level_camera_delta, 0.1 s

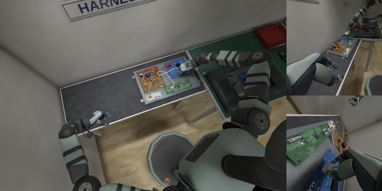R 288 941 537, -12 97 19, -97 -7 -24, 8, tips 10 24 104, 13 52 105, 6 37 53, -8 36 47. L -184 796 147, 59 80 -14, -25 1 -97, 12, tips 13 -22 104, 12 -57 105, 5 -37 62, -8 -34 55. Base. Camera 985, 1 94 35, 100 -1 0

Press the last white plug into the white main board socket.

R503507500497504499492t505526490i504476489m500500501r500500501 L500500501500500500499t500500501i500500500m499500500r500500499 B500500500
